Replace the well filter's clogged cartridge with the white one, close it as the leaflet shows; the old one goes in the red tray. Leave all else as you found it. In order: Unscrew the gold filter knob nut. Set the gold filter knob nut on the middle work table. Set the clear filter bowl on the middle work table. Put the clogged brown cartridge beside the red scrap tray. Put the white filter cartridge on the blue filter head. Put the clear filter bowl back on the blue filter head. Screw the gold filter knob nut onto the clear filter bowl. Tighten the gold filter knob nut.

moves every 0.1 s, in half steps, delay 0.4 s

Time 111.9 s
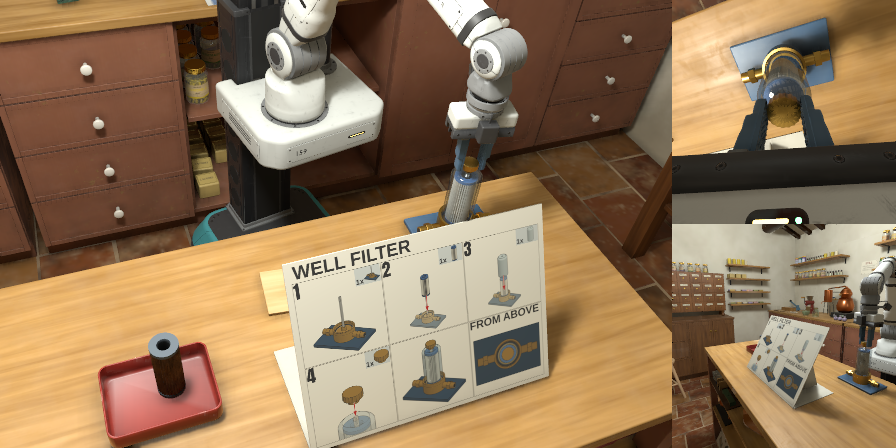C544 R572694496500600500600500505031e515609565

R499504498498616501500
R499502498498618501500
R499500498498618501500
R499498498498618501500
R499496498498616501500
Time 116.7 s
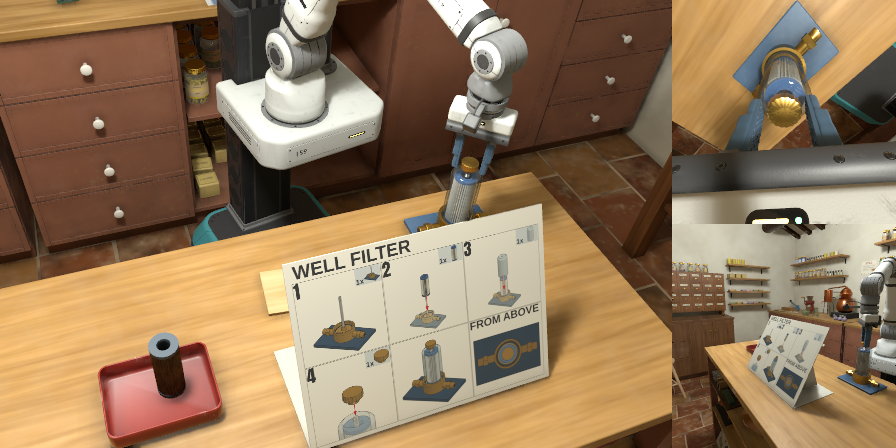C544 R572694496500600500407500536041e515609565

hold
hold
hold
hold
R502500499500546500500
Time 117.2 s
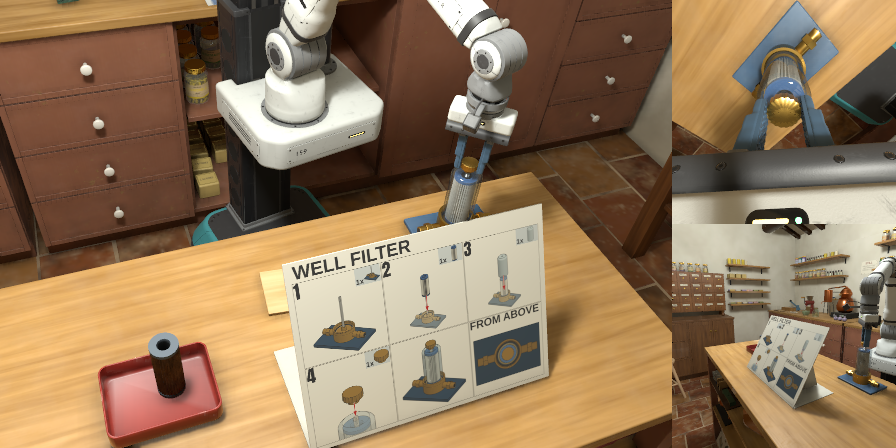C544 R572694496500600500407500536031e515609565

R502500499500594500500
R502500499500616500500
R502500499498616501500
R502500499498616501500
R502500499500618500500
R502500499499618498500
R502500499497618499500
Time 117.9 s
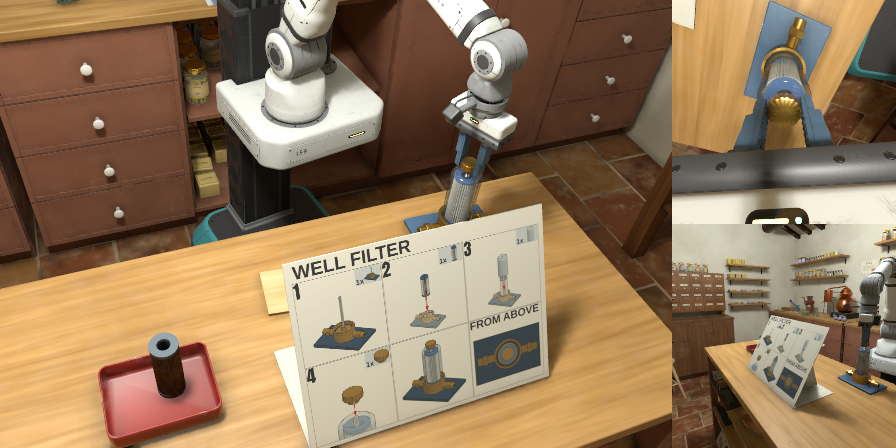C544 R571694496500600500437500578031e515609565

R502500499498616501500
R502500499498616501500
R501500497498618501500
R501500497498618501500
R501500497498618501500
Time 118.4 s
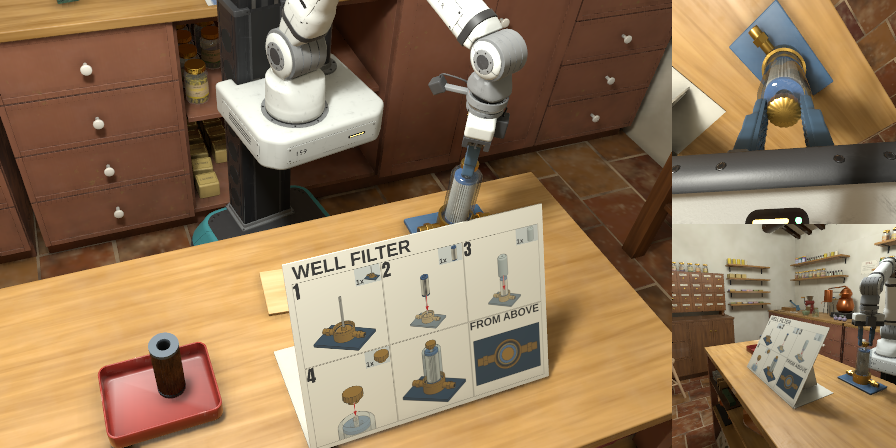C544 R571694496500600501526499597031e515609565

R501500497498618501500
R501500497498616501500
R501500497498616501500
R499500498499618503500
R499500498499618503500
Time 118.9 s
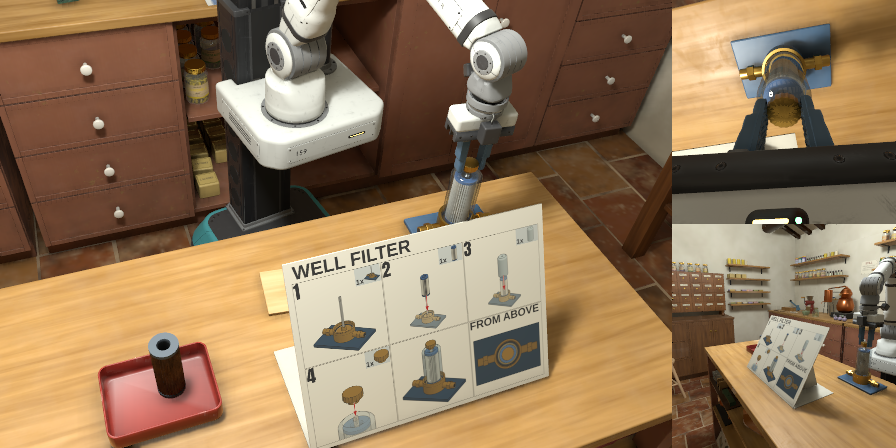C544 R572694496500600501599499516031e515609565

R499500498498618501500
R499500498498616501500
R499500498498616501500
R499500498498616501500
R499500498500616500500
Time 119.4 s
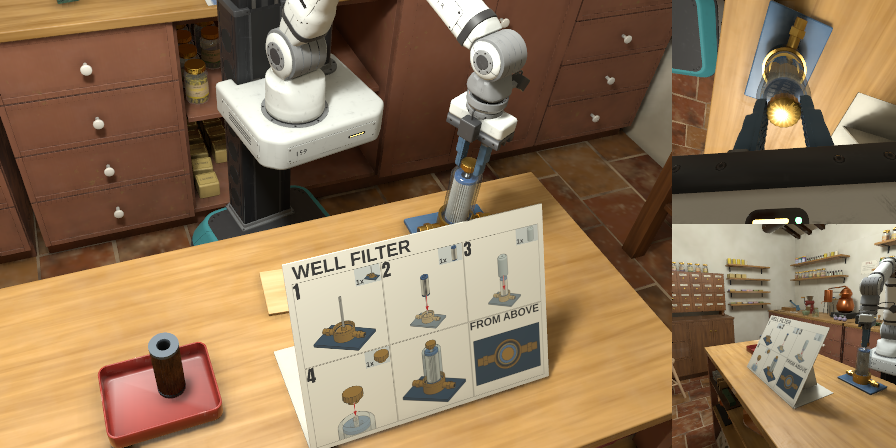C544 R572694496501600500563500423031e515609565

R500500500498608501510
R500500500498570501500
R500500500500528500500
hold
hold
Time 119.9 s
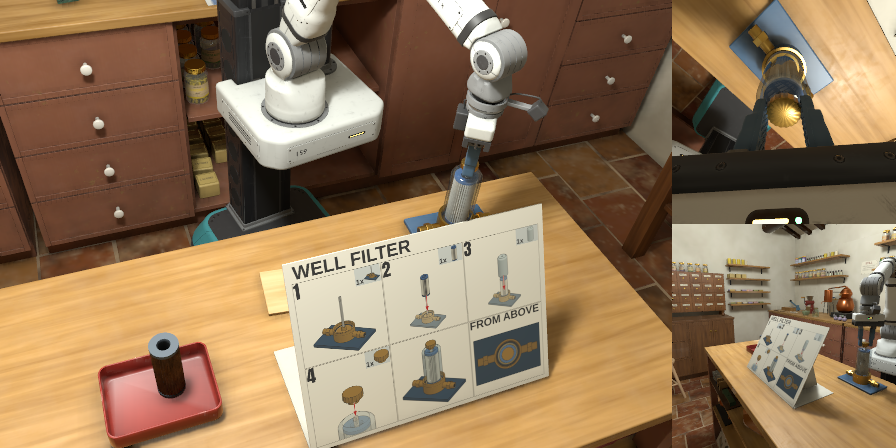C544 R572694496501600500464501407031e515609565

hold
R500500500500452500500
R500500500500406500500
R500498500500386500500
R500498500500384500500
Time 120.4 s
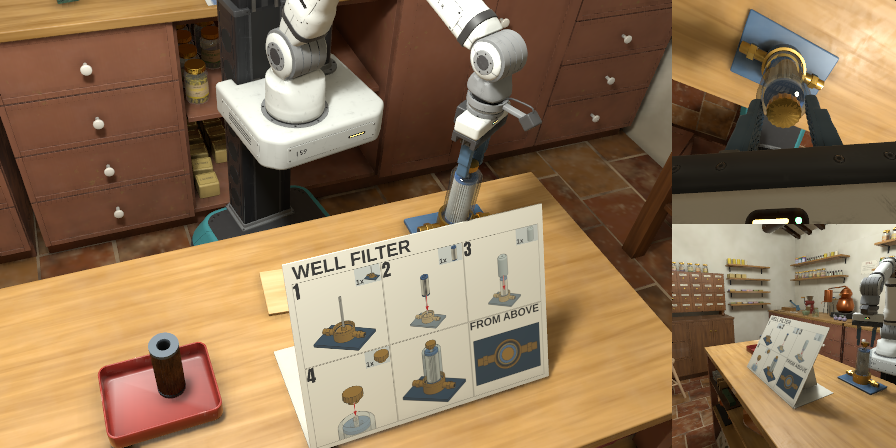C544 R572694496500600500437500422041e515609565

R500500500500384500500
R500500500501384502500
R500500500501384502500
R500500500502384499500
R498500501502384499500
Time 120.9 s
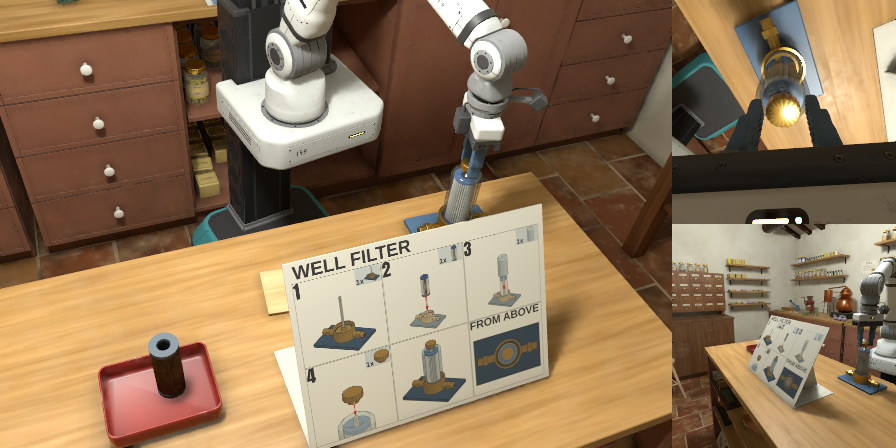C544 R572694496500600500517500401041e515609565

R498498501500386500500
R500498500500386500500
R500500500500384500500
R500500500500384500500
R500500500500384500500
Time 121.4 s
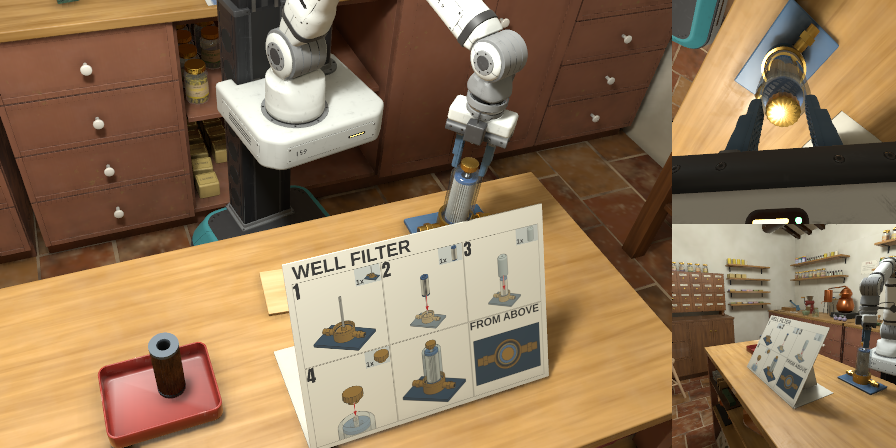C544 R572694496500600500594500465041e515609565

R500500500501384502500
R500500500501384502500
R500500500500384500500
R500498500500384500500
R500500500500384500500
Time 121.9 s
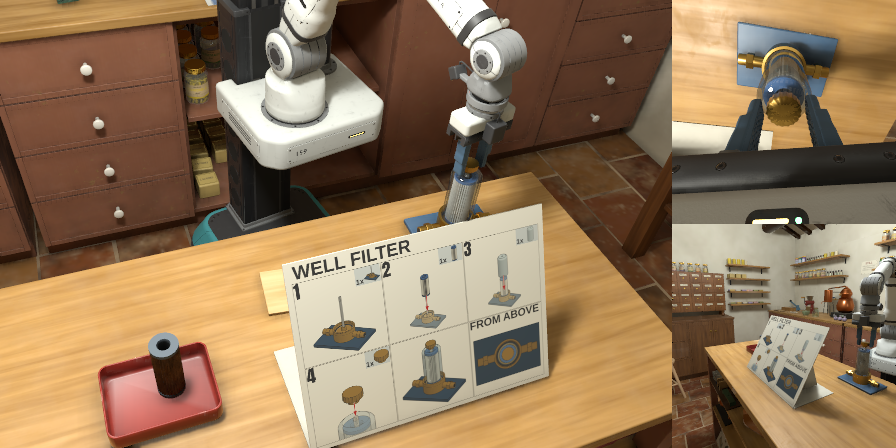C544 R572694496501600500577500564041e515609565

R500500500501384502500
R498500501501386502500
R500498500500386500500
R500498500502384499500
R500500500502392499500
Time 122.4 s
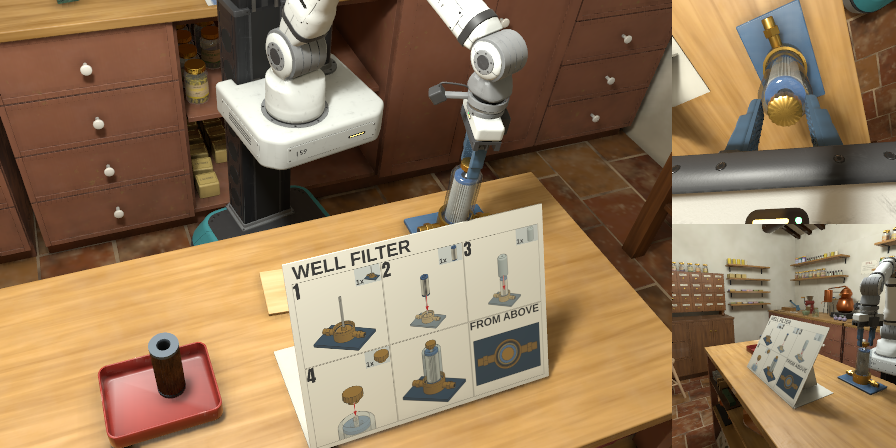C544 R572694496500600500494500600041e515609565

R500500500500430500500
hold
hold
R500500500500500500460
hold
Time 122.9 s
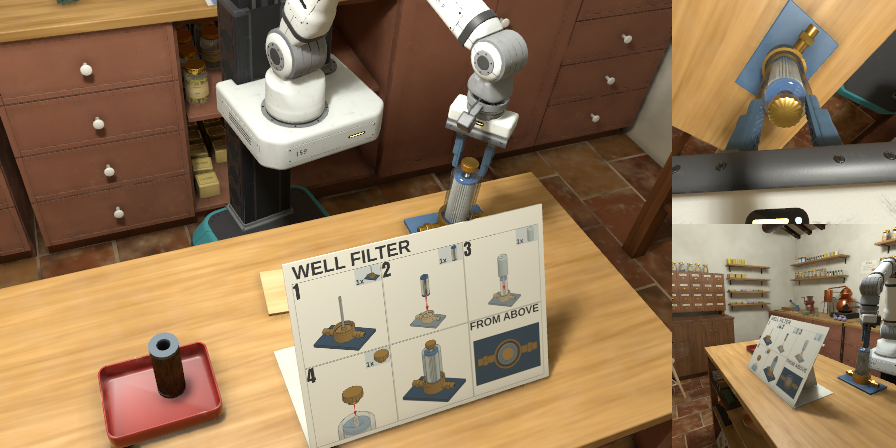C544 R572694496500600500411500547041e515609565

hold
hold
hold
hold
hold
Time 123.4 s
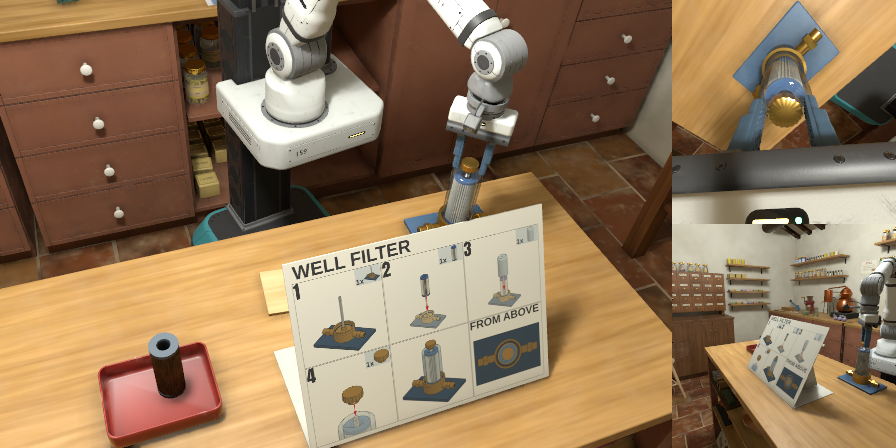C544 R572694496500600500406500535034e515609565

hold
R502500499500546500500
R502500499500594500500
R502500499500616500500
R502500499498616501500
R502500499498616501500
R502500499497618499500
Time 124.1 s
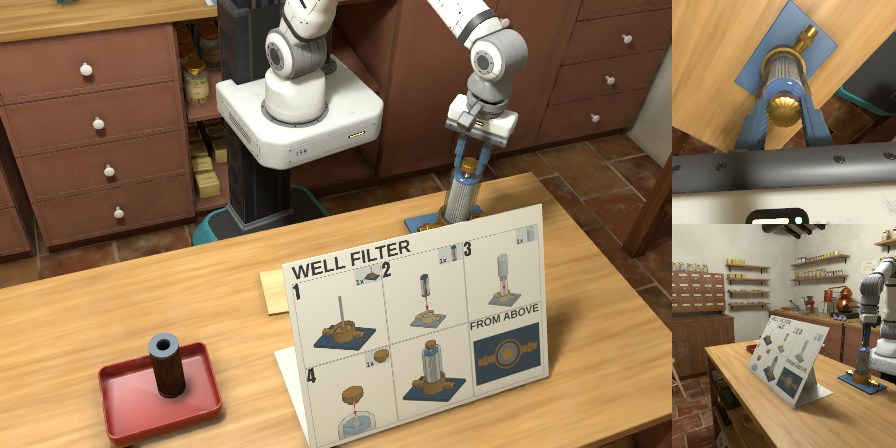C544 R572694496500600500416500554031e515609565

R502500499497618499500
R502500499497618499500
R502500499498618501500
R502500499498618501500
R501500497498616501500
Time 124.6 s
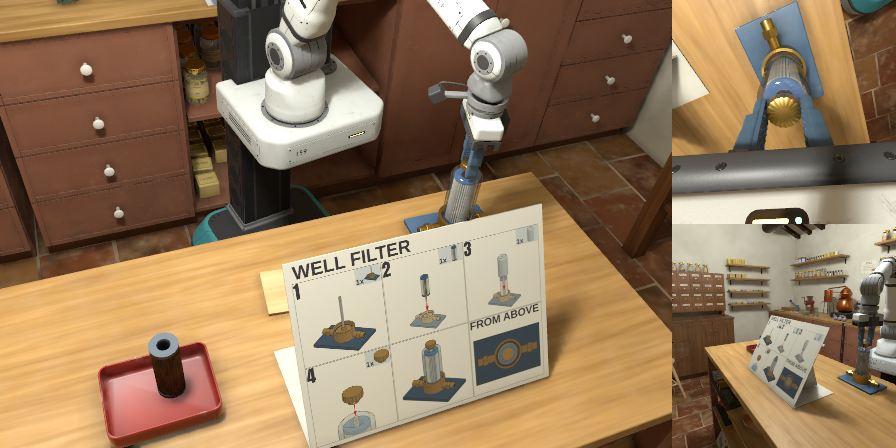C544 R571694496500600500505500600031e515609565

R501500497498616501500
R501500497498618501500
R501500497498618501500
R501500497498618501500
R501500497498618501500
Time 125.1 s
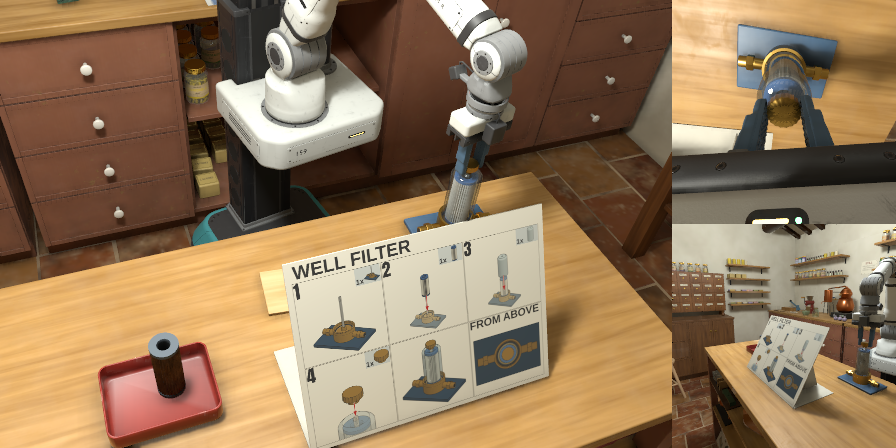C544 R572694496500600501589499546031e515609565

R499500498499616503500
R499500498499616503500
R499500498498618501500
R499500498498618501500
R499500498498616501500
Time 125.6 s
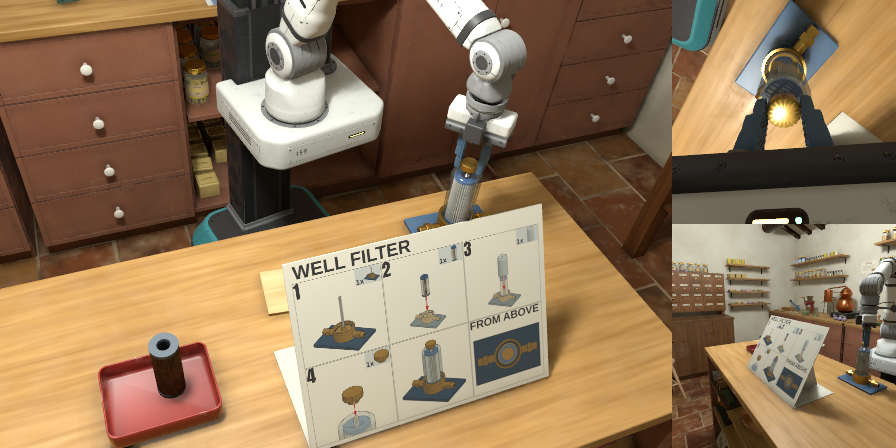C544 R572694496501600501584500446031e515609565

R499500498498616501500
R499500498498616501500
R500500500498608501510
R500500500498570501500
hold
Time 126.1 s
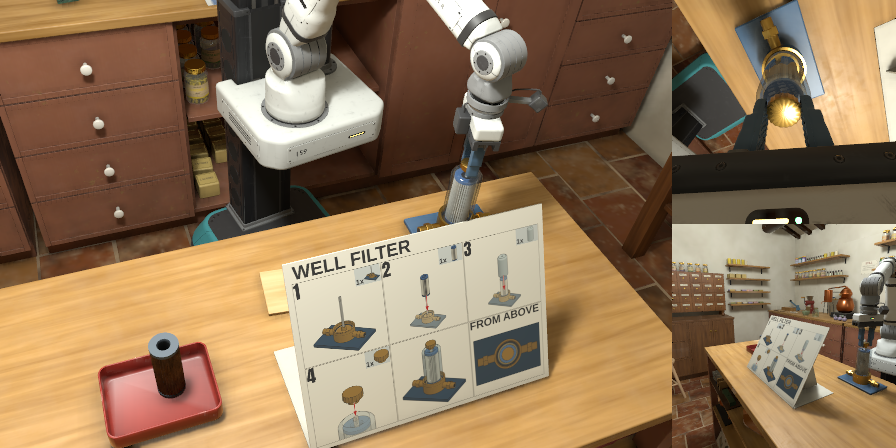C544 R572694496500600500495500400031e515609565

R500500500
R500500500500500500500
hold
hold
R500500500500452500500
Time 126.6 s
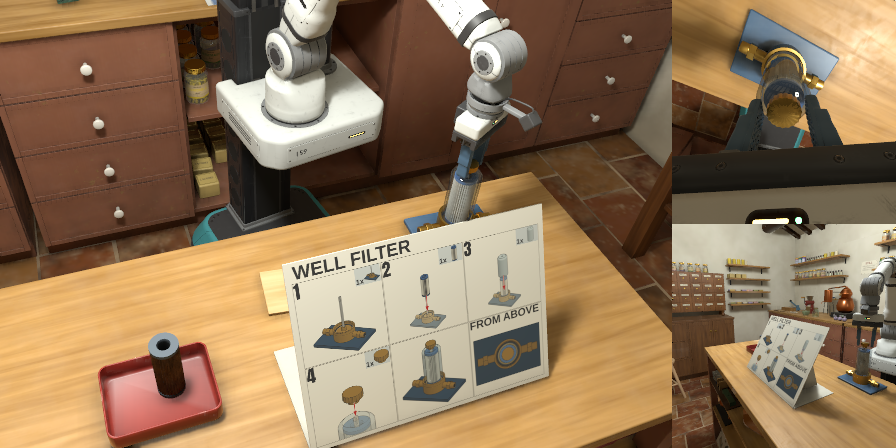C544 R572694496500600500437500422041e515609565

R500500500500406500500
R500500500500386500500
R498498501500386500500
R498498501501384502500
R500500500501384502500
R502500499502384499500
R500500500502384499500
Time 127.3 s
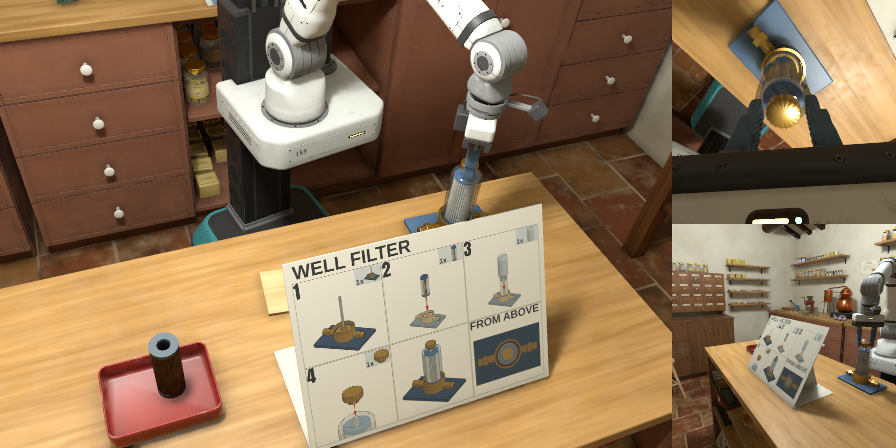C544 R572694496500600500485500401041e515609565

R498500501500384500500
R500500500500384500500
R500498500500384500500
R500500500501384502500
R500500500501384502500
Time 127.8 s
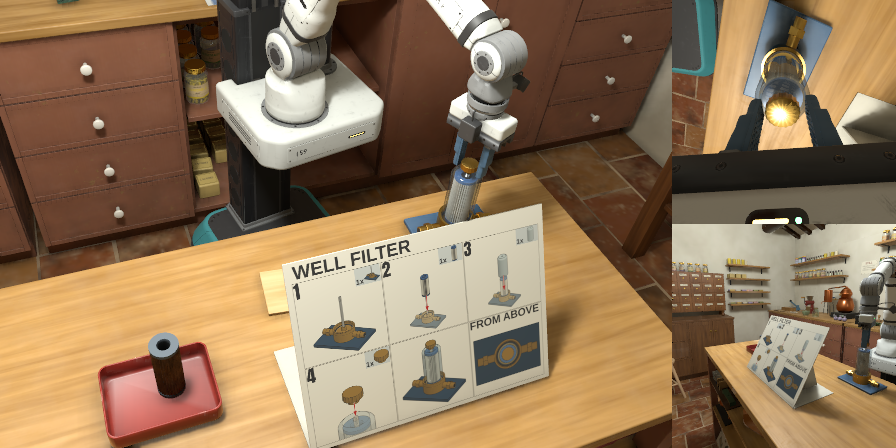C544 R572694496500600500578500438041e515609565

R500500500502384499500
R498498501502386499500
R498498501500386500500
R501500502500384500500
R500500500500384500500
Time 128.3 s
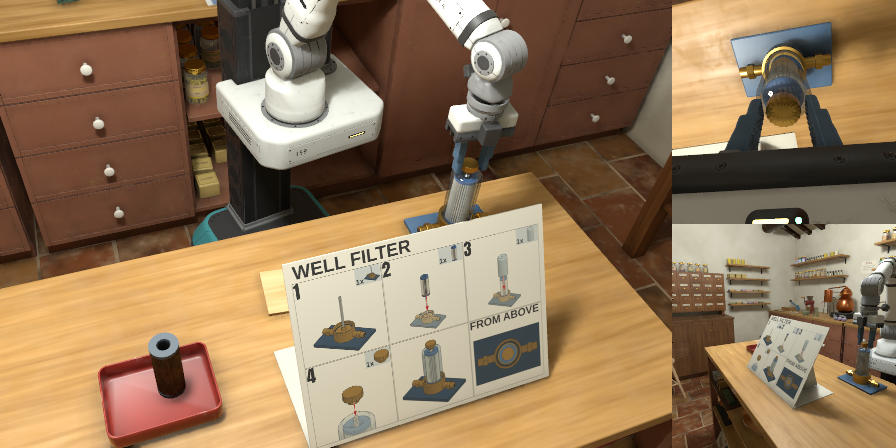C544 R572694496500600500593500537041e515609565

R500500500500384500500
R500500500500384500500
R500500500500384500500
R500500500500384500500
R500500500500384500500
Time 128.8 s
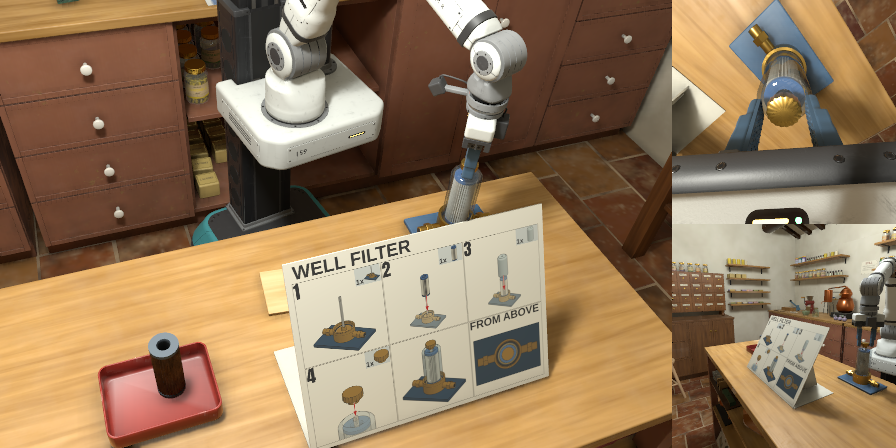C544 R572694496500600500515500599041e515609565

R500500500500392500500
R500498500500432500500
R500498500500474500500
hold
R500500500500500500460
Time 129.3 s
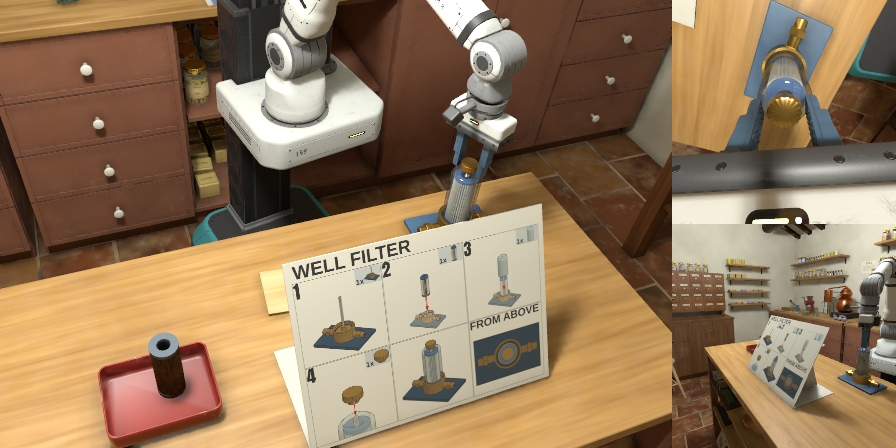C544 R572694496500600500422500562041e515609565

hold
hold
hold
hold
hold
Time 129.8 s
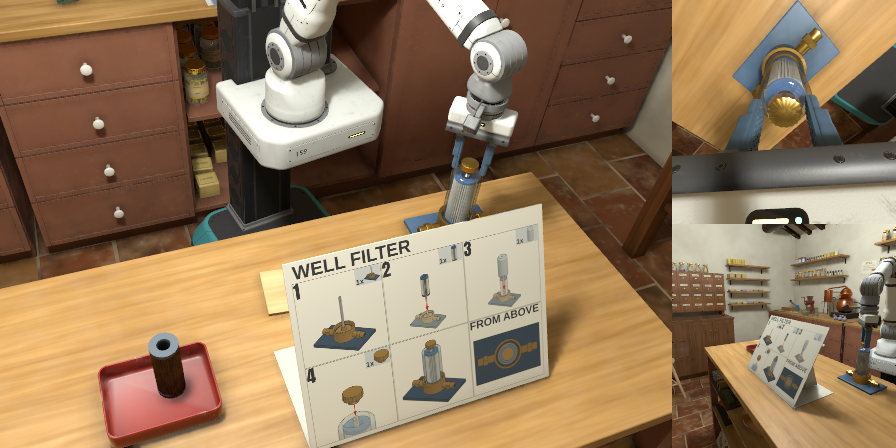C544 R572694496500600500406500535041e515609565

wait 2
R502500499500546500500
R502500499500594500500
R502500499498616501500
R502500499498616501500
R502500499498616501500
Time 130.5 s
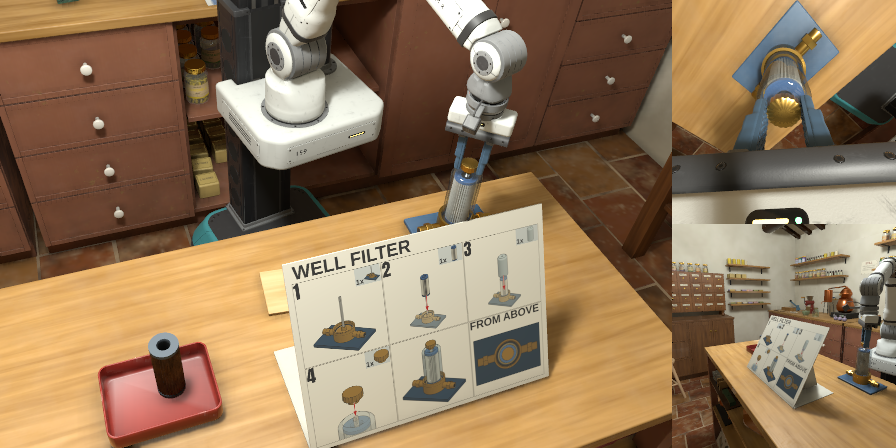C544 R572694496500600500407500536031e515609565

R502500499499616498500
R502500499497618499500
R502500499498618501500
R502500499498618501500
R502500499498616501500
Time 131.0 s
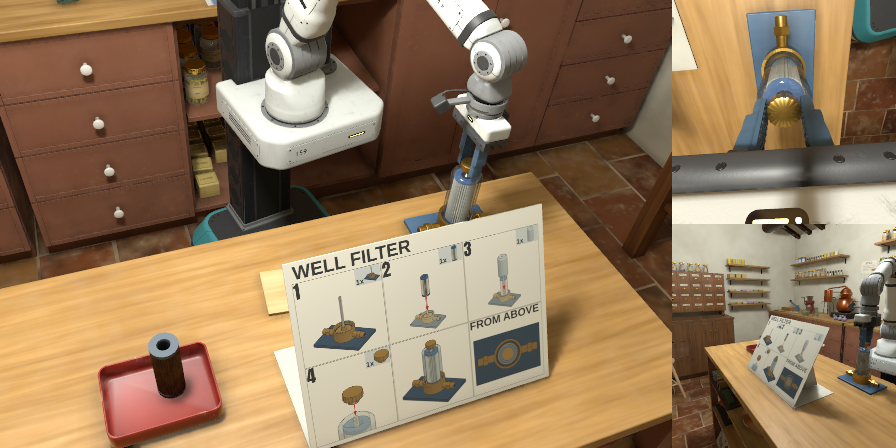C544 R571694496500600500474500596031e515609565

R501500497498616501500
R501500497498618501500
R501500497498618501500
R501500497498618501500
R501500497496618501500
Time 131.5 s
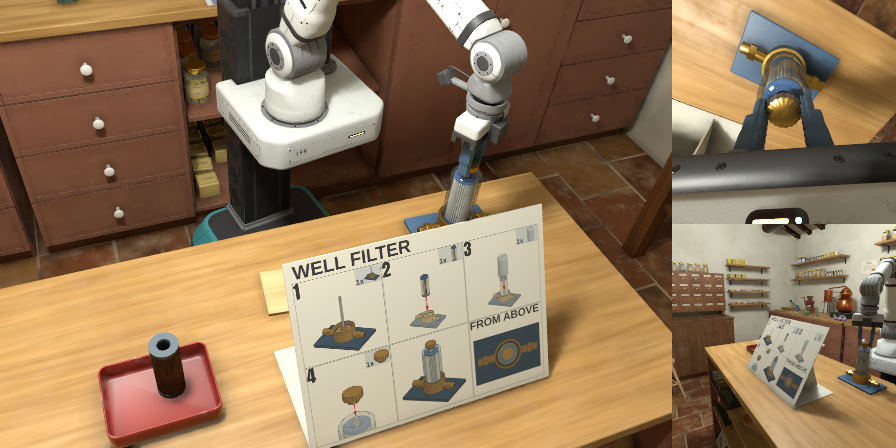C544 R572694496500600501570499571031e515609565

R501500497498618501500
R499500498498616501500
R499500498498616501500
R499500498500618500500
R499500498500616500500
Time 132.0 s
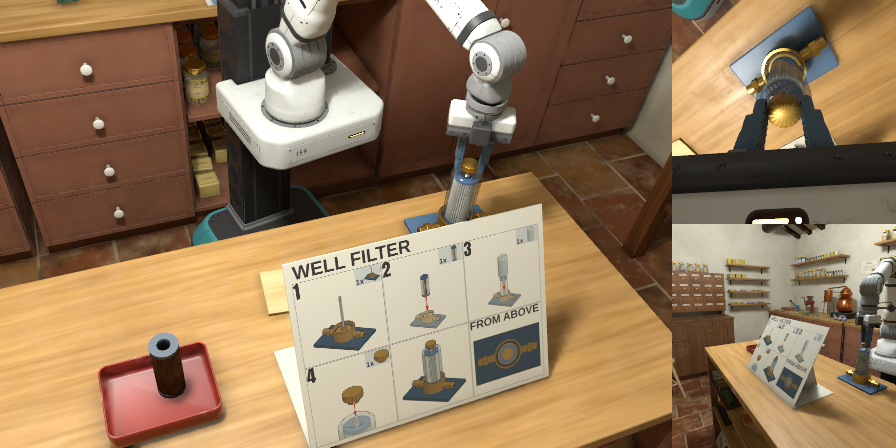C544 R572694496501600501597500474031e515609565

R499500498500616500500
R499500498500616500500
R499500498498616501500
R500500500498608501510
R500500500500570500500
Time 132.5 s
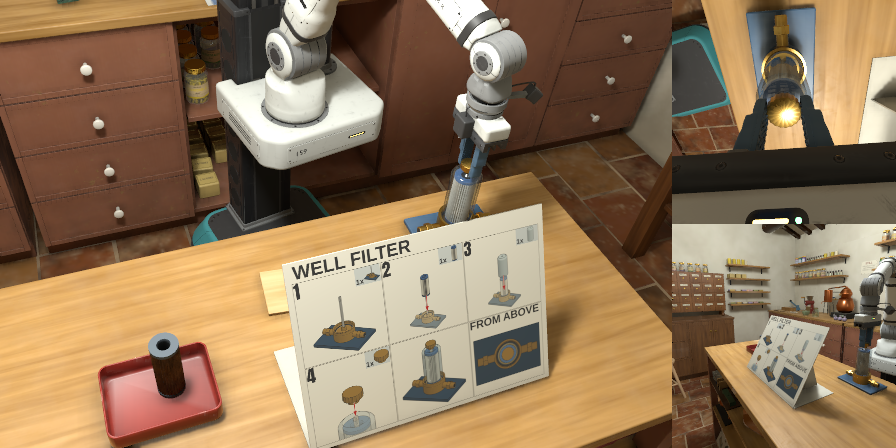C544 R572695496500600500526500403031e515609565

hold
hold
R500500500498500501500
hold
hold
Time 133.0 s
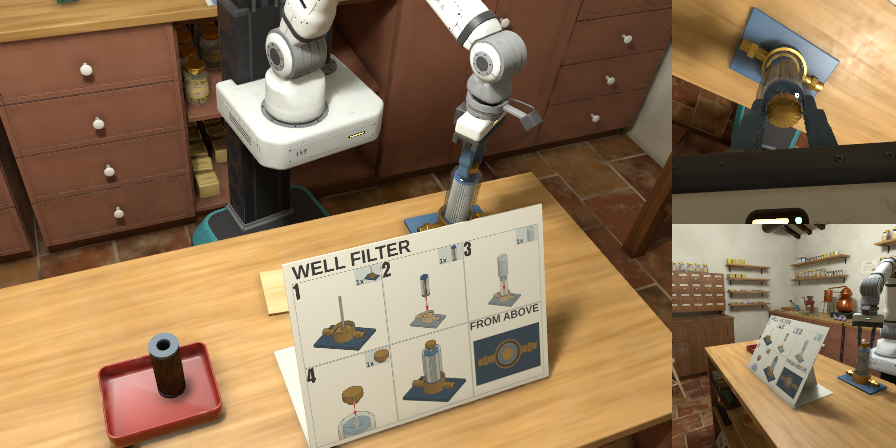C544 R572695496501600500439501421040e515609565

R500500500501454502500
R500500500501410502500
R500500500500390500500
R498498501502390499500
R498498501502390499500
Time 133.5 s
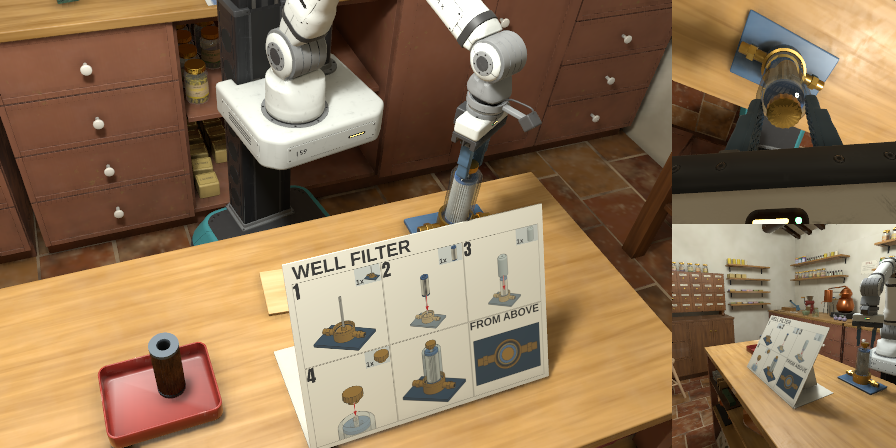C544 R572695496500600500437500422041e515609565

R500500500500388500500
R500500500500388500500
R500498500500388500500
R500500500500390500500
R500500500500390500500
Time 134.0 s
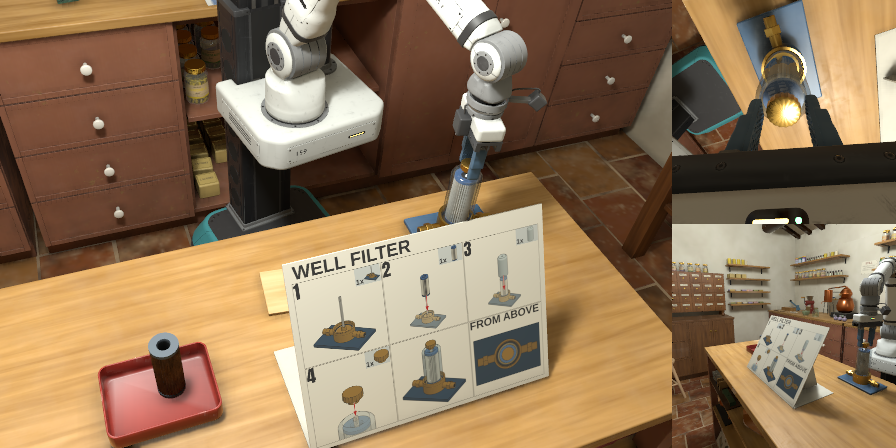C544 R572695496500600500523500403041e515609565

R500500500501388502500
R500500500503388501500
R500500500503390501500
R500498500500390500500
R500500500500388500500
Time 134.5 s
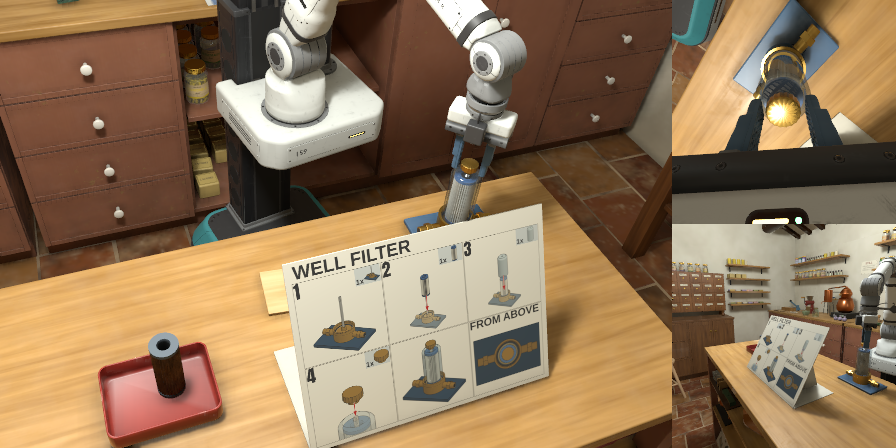C544 R572695496501600500594499467041e515609565

R500500500500388500500
R500500500500390500500
R498498501500390500500
R498498501500388500500
R500500500500388500500
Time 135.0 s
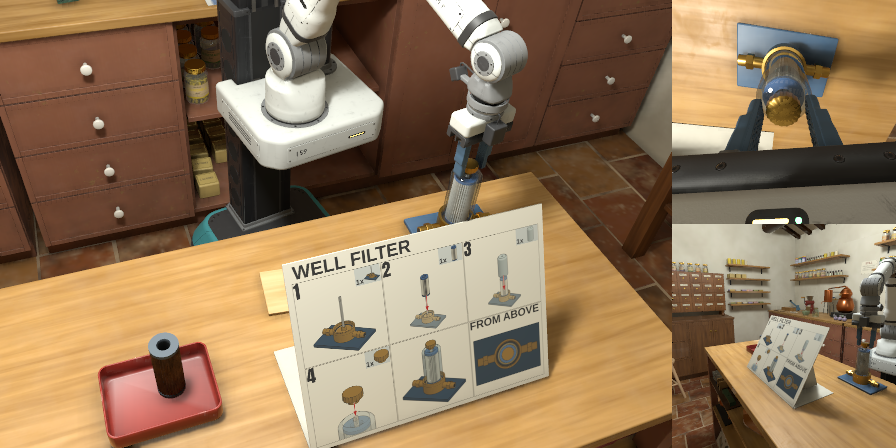C544 R572695496500600500578500563041e515609565

R500500500501388502500
R501500502501390502500
R500500500500390500500
R500500500502388499500
R500500500500388500500
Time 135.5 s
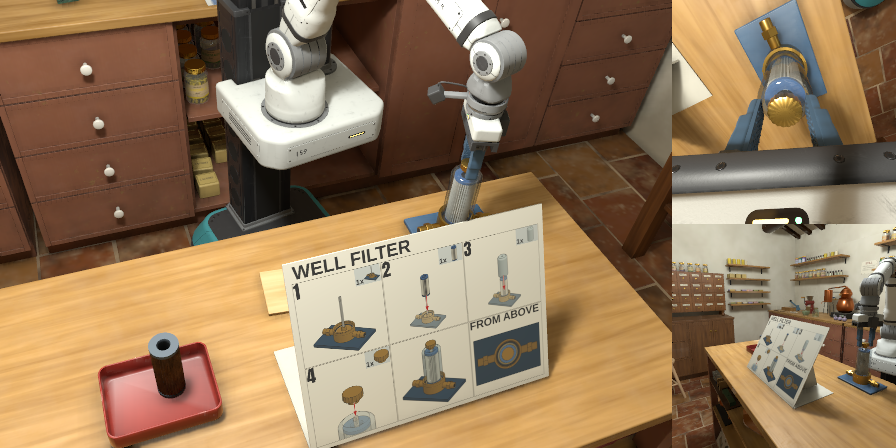C544 R572695496500600500489500599041e515609565

R500500500500390500500
R500498500500390500500
R500498500500396500500
R500500500500432500500
hold
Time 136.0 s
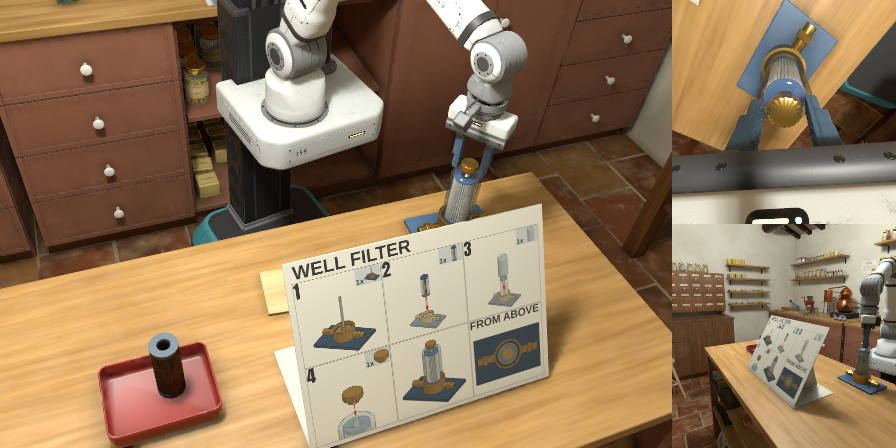C544 R572695496500600500410500544041e515609565

hold
R500500500500500500460
hold
hold
hold
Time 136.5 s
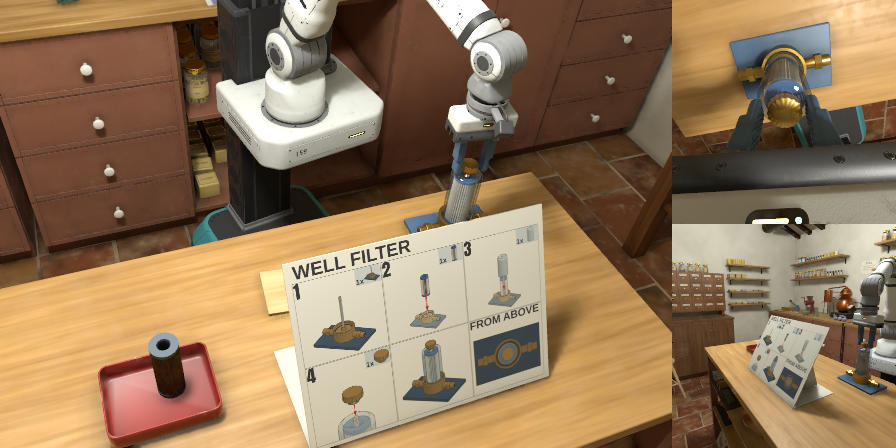C544 R572695496500600500403500476041e515609565

hold
hold
R500500500500546500500
R500500500500590500500
R500500500500610500500
R500500500500610500500
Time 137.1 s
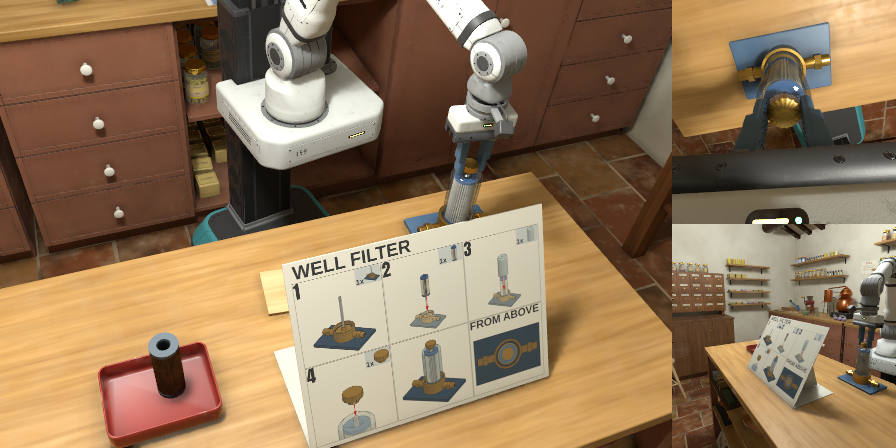C544 R572695496500600500403500475031e515609565

R500500500500610500500
R502500499500610500500
R502500499498610501500
R502500499498610501500
R502500499498610501500
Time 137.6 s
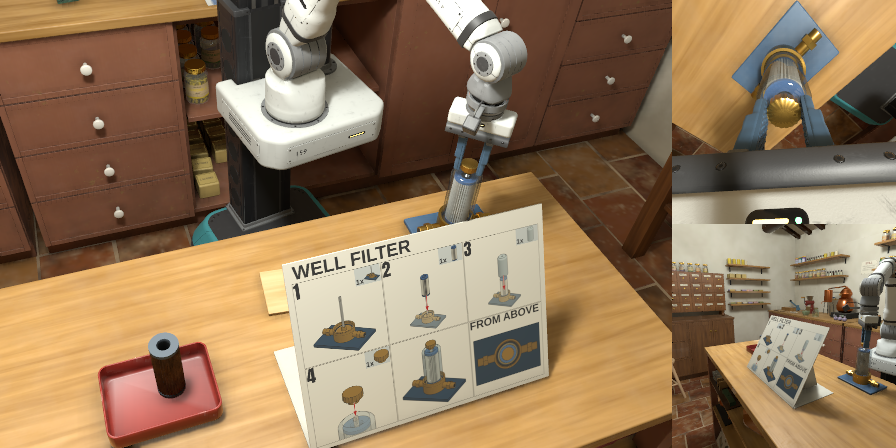C544 R572695496500600500410500545031e515609565

R502500499497610499500
R502500499497612499500
R502500499497612499500
R502500499498610501500
R501500497498610501500
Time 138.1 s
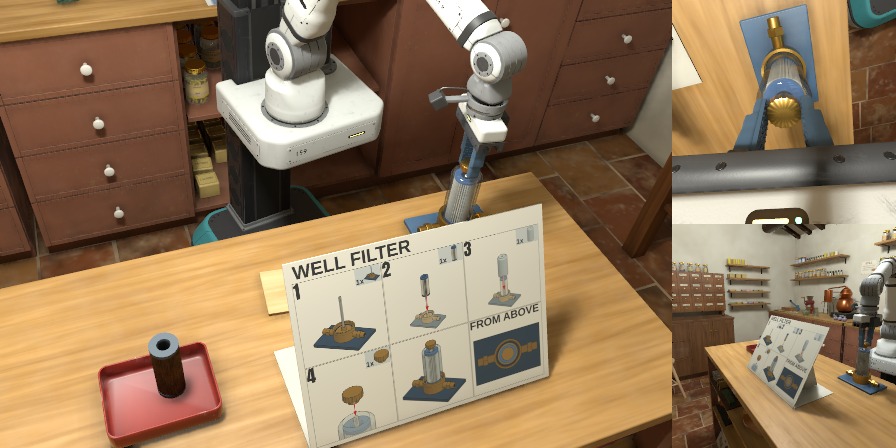C544 R571695496500600501489499599031e516609565

R501500497498610501500
R501500497498610501500
R501500497498610501500
R501500497498612501500
R501500497499612503500
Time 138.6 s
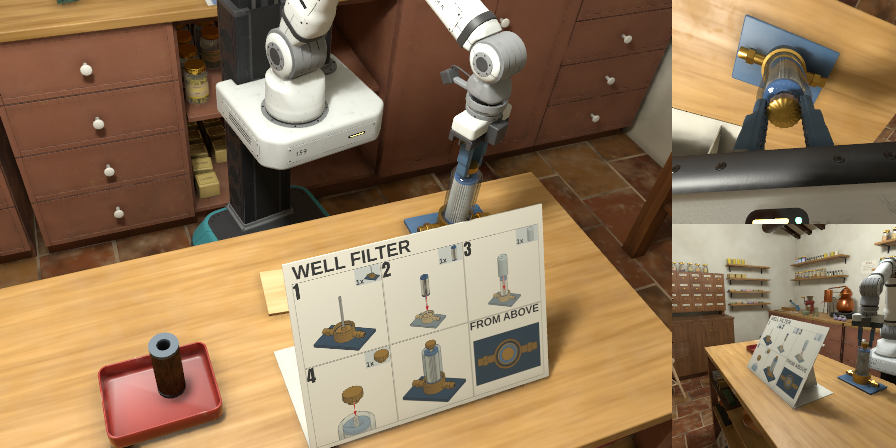C544 R571695496500600501578499563031e515609565

R501500497499610503500
R499500498499610503500
R499500498498610501500
R499500498498610501500
R499500498499608503500
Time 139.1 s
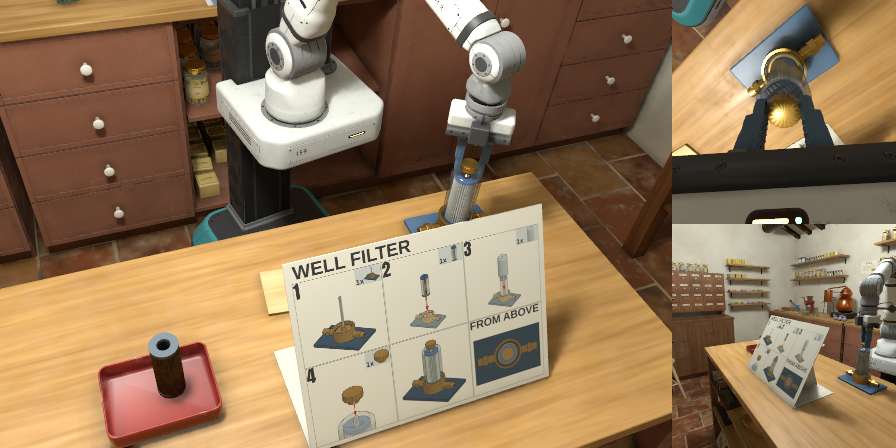C544 R572695496501600501595499469031e515609565

R499500498499590503500
R499500498500570500500
R499500498500562500500
R499500498498556501500
R500500500498536501500
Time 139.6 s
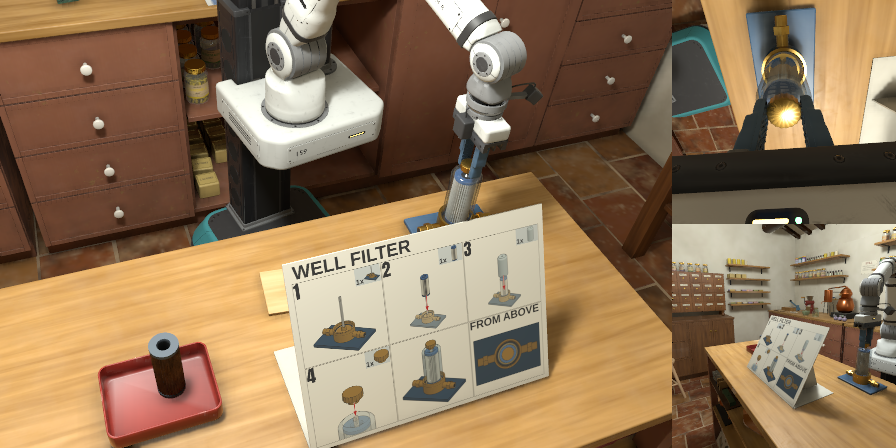C544 R572695496500600500526500403031e515609565

R500500500500516500500
hold
hold
R500500500500502500517
hold
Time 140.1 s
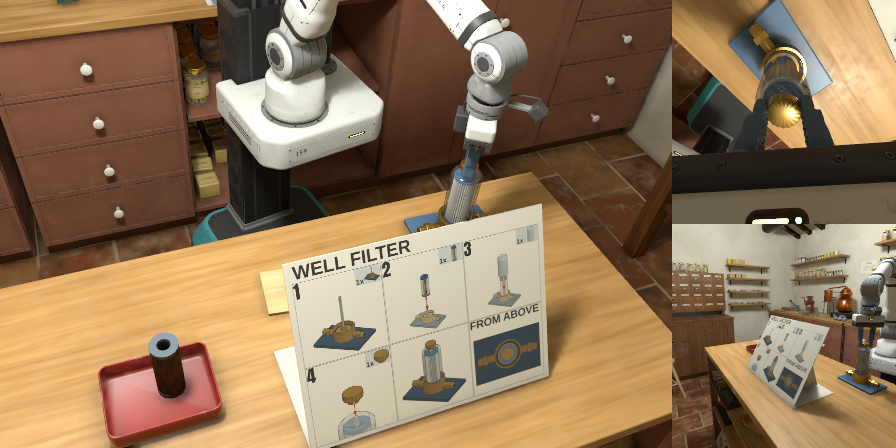C544 R572695496500600500477500403031e516609565

hold
hold
hold
hold
R500476500500502500540
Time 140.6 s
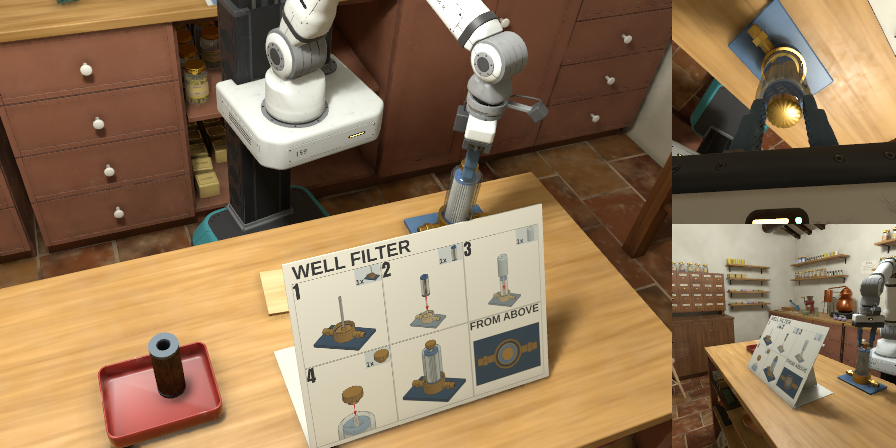C544 R572695496500600500475500403041e516609565

R500450500499502498540
R497434503499500496540
R494436508498500492540
R492450515495500485540
R486466523495500477538
R483476526493500471500
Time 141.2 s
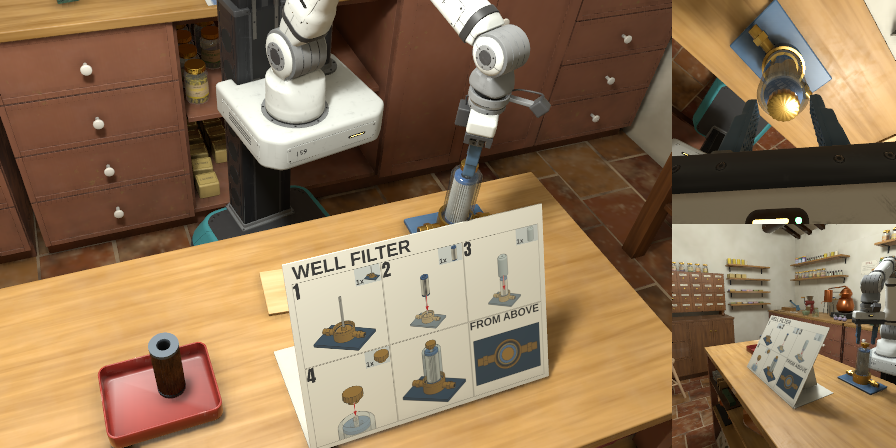C544 R572690496500600500474500403054e515608566

R482480529492500467500
R481480531491500465500
R481478533491500465500
R482478531492500467500
R484478528492500469500
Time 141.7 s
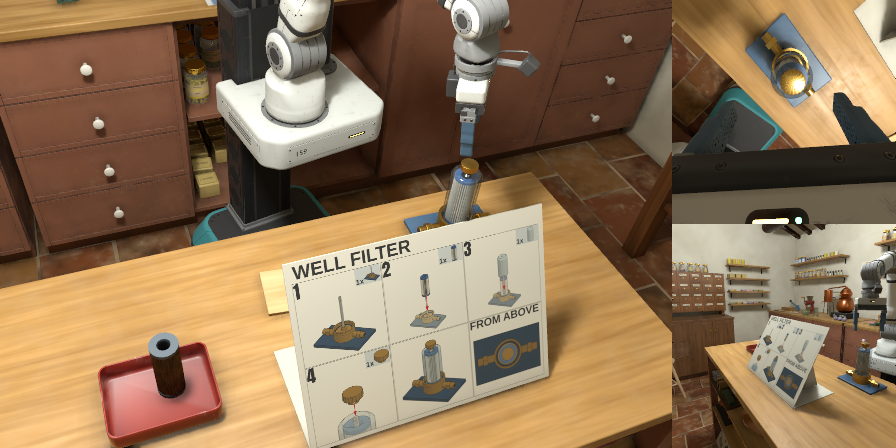C544 R569678500516599496474500403099e505603576

R486482523492500475500
R489488518494500481500
R494494508
hold
hold
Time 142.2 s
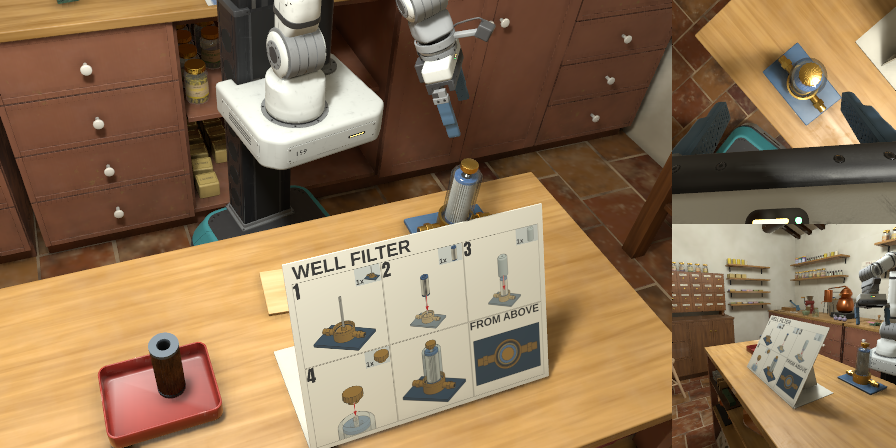C544 R564673508545588488474500403110e491598592

hold
hold
hold
hold
hold
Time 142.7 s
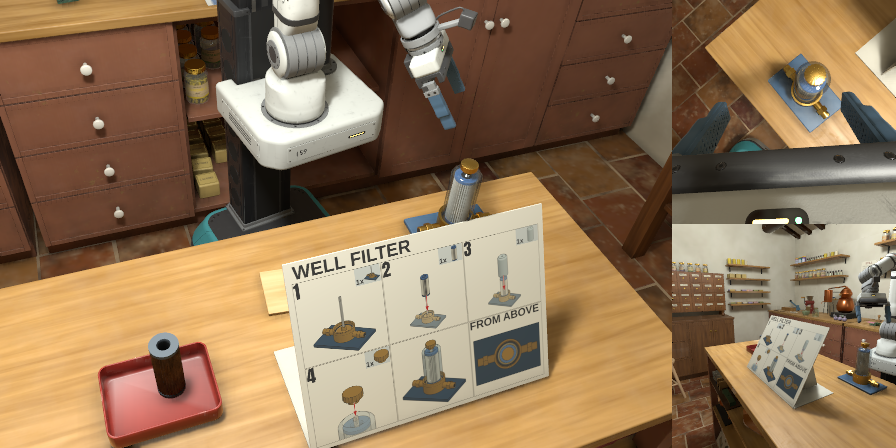C544 R563671510552584486474500403110e488598597

hold
hold
hold
hold
hold
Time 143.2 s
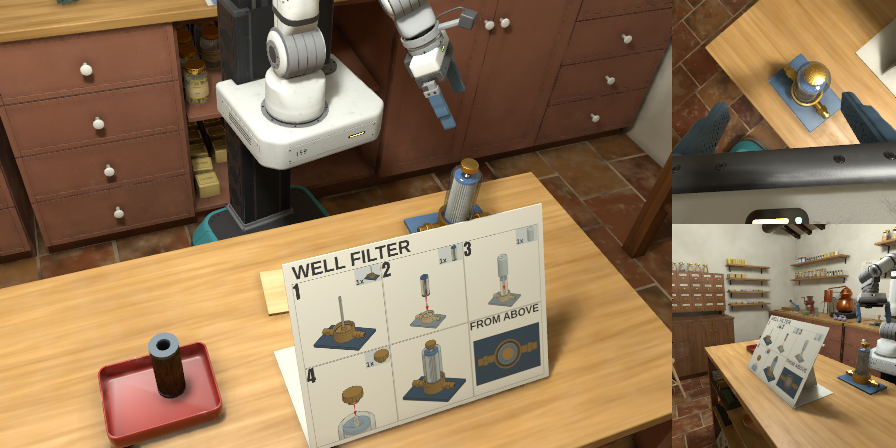C544 R563671510552584486474500403110e488598597

hold
